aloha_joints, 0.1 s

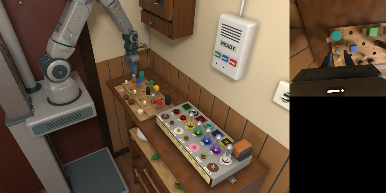R joints -10 33 6 118 -7 29 20, 485 115 90, 0 0 -100, 1 -100 0, 38. Torso joints 581. Base. Camera 39 -954 776, 34 72 -61, 88 -46 -5
[-0.182, 0.581, 0.100, 2.064, -0.116, 0.502, 0.355, 0.35, 0.581, 0.000, 0.000, 0.000]

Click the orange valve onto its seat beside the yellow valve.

[-0.184, 0.608, 0.095, 2.061, -0.120, 0.479, 0.356, 0.35, 0.581, 0.000, 0.000, 0.000]
